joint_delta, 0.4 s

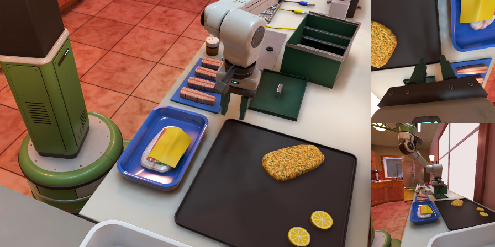R joints -23 63 124 138 132 91 -20, 530 -230 929, 0 0 -100, -97 24 0, 36. Torso joints 563. Base. Camera 497 -942 1559, -9 72 -69, 99 13 0

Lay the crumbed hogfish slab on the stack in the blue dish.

R349580542505488418632500
